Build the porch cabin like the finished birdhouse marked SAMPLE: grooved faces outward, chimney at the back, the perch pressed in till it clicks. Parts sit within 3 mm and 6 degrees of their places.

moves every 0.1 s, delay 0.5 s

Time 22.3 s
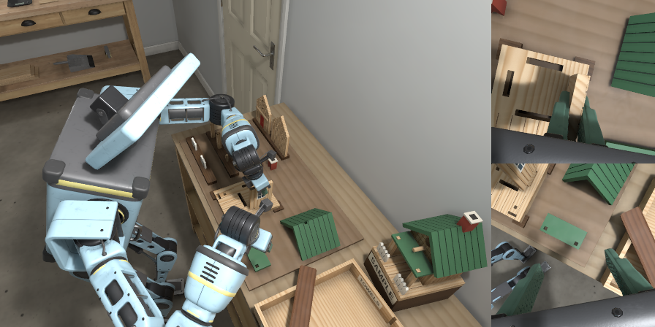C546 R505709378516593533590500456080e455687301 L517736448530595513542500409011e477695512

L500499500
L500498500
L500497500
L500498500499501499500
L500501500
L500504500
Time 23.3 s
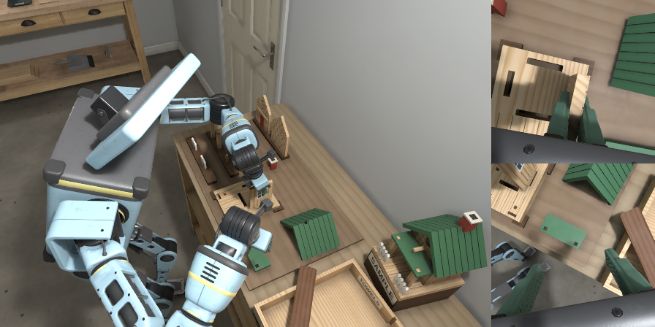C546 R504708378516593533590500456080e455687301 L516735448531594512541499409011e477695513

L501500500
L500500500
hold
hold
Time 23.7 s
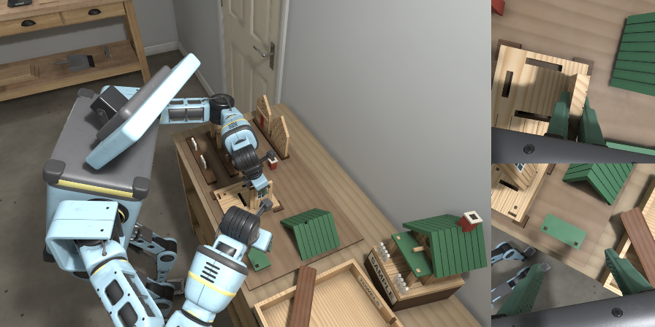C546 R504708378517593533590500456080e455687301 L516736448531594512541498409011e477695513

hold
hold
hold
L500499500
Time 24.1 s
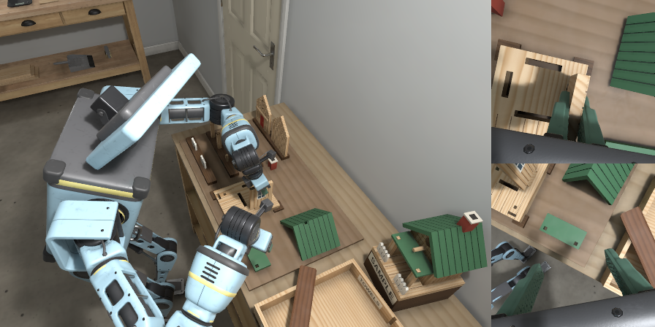C546 R505709378516593533590500456080e455687301 L517736448531594512541498409011e477695513

L500497500
L502498501
L503500501501500501500
L503503501
L502504500
L500505500
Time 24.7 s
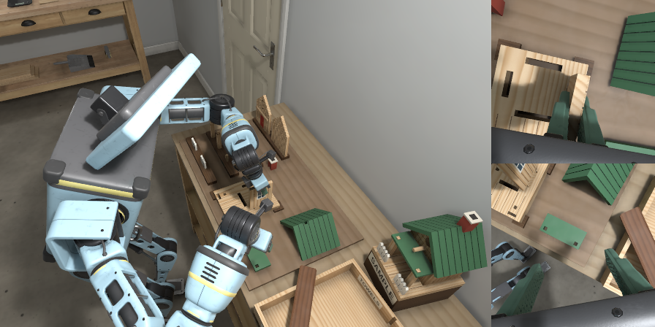C546 R504708378516593533590500456080e455687301 L516736448531594512542499409011e477695513

L499505500
L500505500
L500504500
L500504500
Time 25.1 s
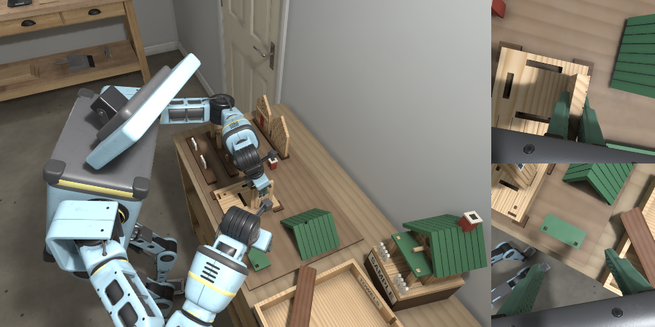C546 R504708378516593533590500456080e455687301 L518736448530595513542500409011e477695512

L500505500
L500505500
L500504500
L500504500
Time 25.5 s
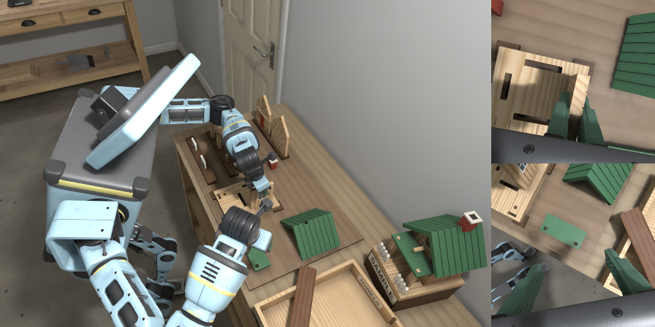C546 R504708378516593533590500456080e455687301 L518738448530594513542500409011e477696512

hold
hold
L501500500500500500500
hold
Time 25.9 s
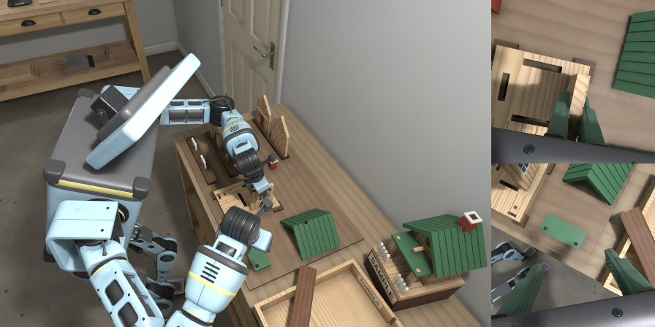C546 R504708378516593533590500456080e455687301 L517740448530594513542500409011e477697513

hold
hold
hold
L500501500500500500515
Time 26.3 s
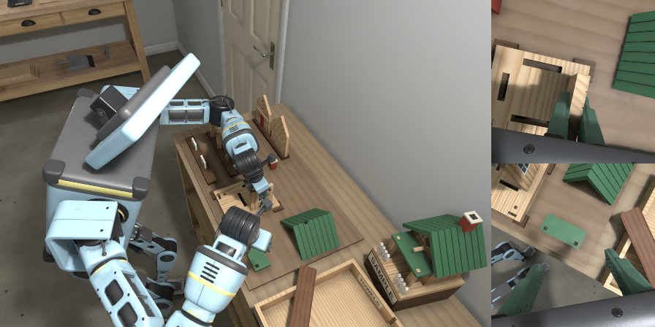C546 R504708378516593533590500456080e455687301 L517740448531594514542500409011e477697512

hold
hold
hold
hold
hold
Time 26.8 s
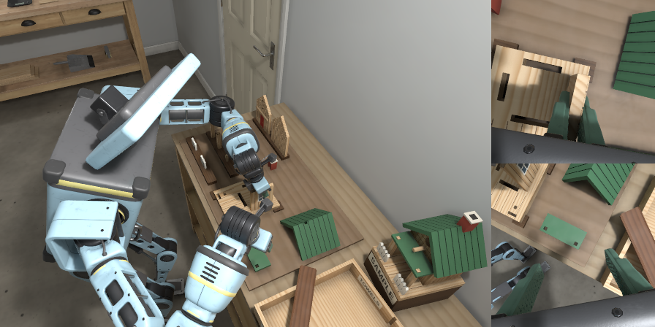C546 R504708378516593533590500456080e455687301 L518740448530594514542500409015e477697512

hold
hold
hold
L497492499
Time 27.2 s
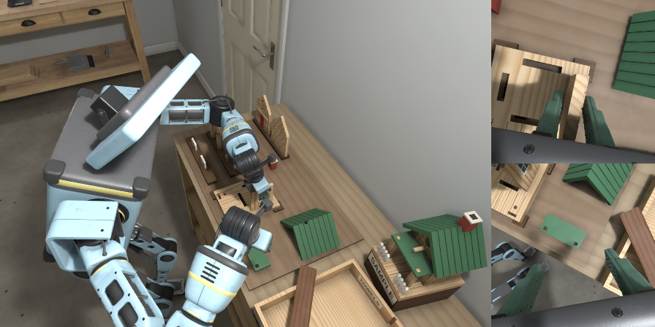C546 R504708378516593533590500456080e455687301 L518740448530594514542500409026e477697512

L494483498
L491470496e503472499
L489461496500497501500e503452499
L491454505500489500500e500443500
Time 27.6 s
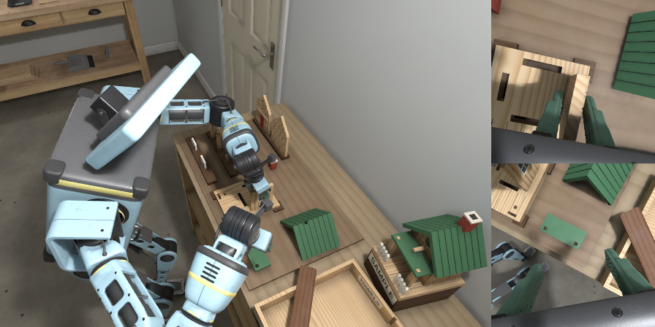C546 R504708378516593533590500456080e455687301 L518740448530594514542500409026e477697512

L492457517500481500500e494445507
L492472536500478500500e488456520
L490490552500478500504e483475536
L489499559500478500500e481490542
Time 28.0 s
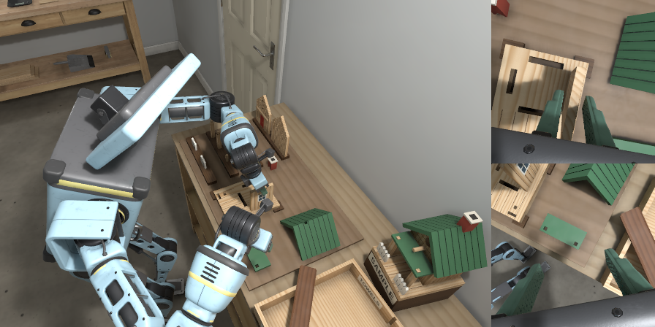C546 R504708378517593533590500456080e455687301 L514728447530594514543499410026e478685512

L488500559500478500500e479496542
L488499558501478500500e477497540
L487500558501478501505e475495537
L488499559501477500500e472490536
